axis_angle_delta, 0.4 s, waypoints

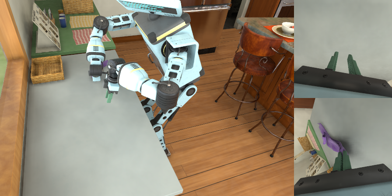R 468 -112 843, -6 -75 -66, 5 66 -75, 3. L 453 266 940, 26 -1 -97, 3 100 0, 30. Base. Camera 596 1180 1741, -28 -70 -65, -94 33 5

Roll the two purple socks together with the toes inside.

right position: 0.1 0.9 -1.4; gripper: 0.0
base: 0.0 0.0 0.0
